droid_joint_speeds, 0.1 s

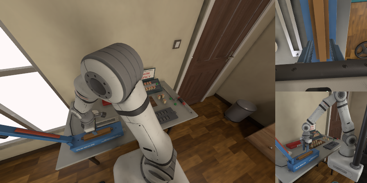R joints -45 18 125 0 37 134, 354 295 130, 1 1 -100, -100 -2 -1, 36. Torso joints 486. Base. Camera 2 123 724, 70 -24 -67, -33 -94 0

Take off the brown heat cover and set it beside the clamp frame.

[-0.01, 0.23, 0.07, 0.00, -0.30, 0.01, 0.67, 0.001, 0.000, 0.000, 0.00]
